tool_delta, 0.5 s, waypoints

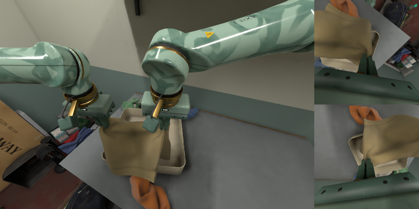R 22 266 212, 1 99 12, -99 0 12, 3. L -182 284 232, 2 99 11, -99 1 11, 4. Base. Head 0 40. Camera 555, 0 64 77, 100 0 0

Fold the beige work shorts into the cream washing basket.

R522501507501513499499 L521501507500513500497 B500500500
